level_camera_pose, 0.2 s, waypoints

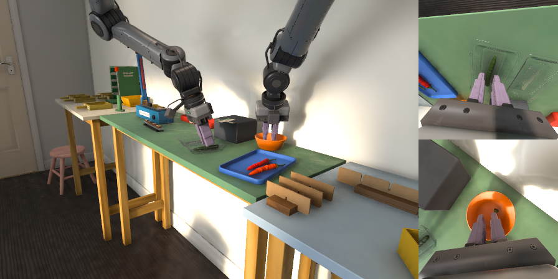R 199 229 852, 6 91 40, 100 -4 -8, 16. L -3 244 831, 32 94 7, -40 7 92, 20. Base. Camera 276, 0 28 96, 100 -1 0
R550557463506591540600496492016 L499561458532594507460507592020 B500500500

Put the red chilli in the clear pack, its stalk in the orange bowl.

R550548460505591541600497495024 L500555457532594507459507591020
